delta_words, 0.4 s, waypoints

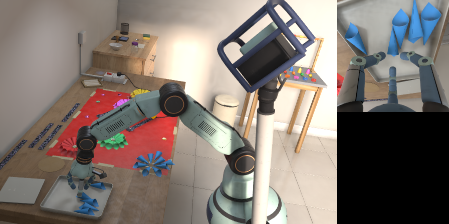R -243 927 1052, -11 99 4, -75 -6 -66, 38, tips 0 -28 147, 23 14 147, -24 13 147. Base. Camera 1722, 6 45 89, 99 -13 0

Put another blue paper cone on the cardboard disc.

R left 1 down 20 close 1t500500500i500500500m500500500
